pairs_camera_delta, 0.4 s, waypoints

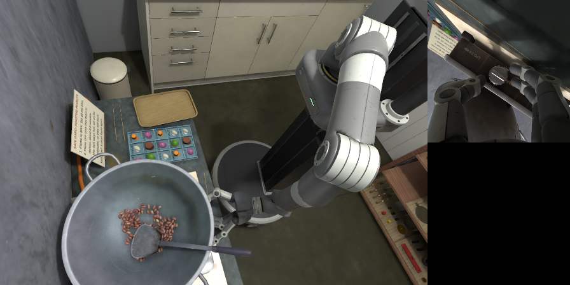R -26 258 885, -98 15 14, 16 98 8, 52, tips 0 -39 176, 30 30 178, 0 36 178, -30 114 166. Base. Camera 950, 18 -48 -86

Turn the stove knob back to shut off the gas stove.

position x=+0 y=+0 z=+0 grip=-33 thumb thumb_x=+0 thumb_y=+22 thumb_z=+1 index index_x=+0 index_y=-20 index_z=-5 middle middle_x=+0 middle_y=-16 middle_z=+0 ring ring_x=+0 ring_y=-1 ring_z=+0 | base forward=+0 left=+0 turn_left=+0.0
